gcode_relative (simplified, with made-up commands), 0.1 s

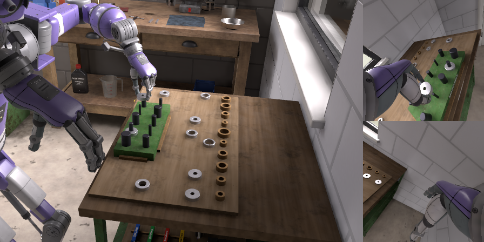R 457 -337 325, 0 0 -100, 100 0 0, 96, tips 15 -12 123, 21 106 124, 4 106 125, -13 107 122. L 387 281 120, 0 0 -100, -87 50 0, 21, tips 15 -22 124, 15 -71 125, 7 -45 63, -10 -43 56. Base. Camera 742 -783 690, -17 84 -51, 97 22 4

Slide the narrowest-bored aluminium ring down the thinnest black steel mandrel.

T2 G91 G1 X-2.2 Y-0.6 Z-3.1 A0.0 B0.0 C0.0 S5.4
